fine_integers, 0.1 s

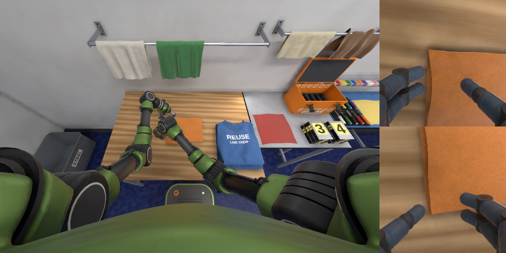R 471 155 892, 18 -13 -97, 4 -99 14, 43, tips 0 -31 146, 12 30 147, -12 30 147. L 622 159 892, 1 -10 -99, 3 -99 10, 44, tips 0 31 146, 12 -30 147, -12 -30 147. Base. Head 0 60. Camera 100 1 1681, 50 0 -87, 0 -100 0
47068,15465,89227,29902,737,2679,4305,0,-3058,14590,1151,2957,14683,-1152,2957,14659,62156,15915,89174,30381,509,71,4395,0,3099,14568,1152,-3023,14689,-1151,-2990,14681,0,0,0,-16,10490

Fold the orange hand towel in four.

47229,15470,89157,29902,731,2653,4330,0,-3034,14584,1151,2916,14675,-1151,2917,14651,62319,15947,89111,30379,520,54,4424,0,3135,14567,1151,-3036,14685,-1152,-3001,14675,-45,-9,0,-8,10488
